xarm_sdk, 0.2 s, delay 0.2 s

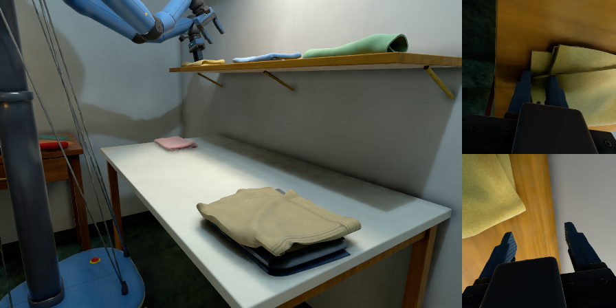R 723 64 545, 62 0 -79, 79 0 62, 70. L 723 249 423, 6 -22 -97, 0 -97 22, 24. Base. Camera -46 -1278 350, 52 82 -25, 84 -54 0
right.set_servo_cartesian([722.6, 64.4, 544.7, 141.8, 0.1, 90.0])
right.set_gripper_position(637)
left.set_servo_cartesian([722.6, 248.7, 422.7, 167.0, -3.2, 1.0])
left.set_gripper_position(215)
base.move(0.0, 0.0, 0.0)

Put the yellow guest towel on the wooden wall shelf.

right.set_servo_cartesian([722.9, 64.9, 544.5, 141.8, 0.1, 90.0])
left.set_servo_cartesian([722.7, 246.3, 422.3, 164.3, -3.2, 1.1])
left.set_gripper_position(150)
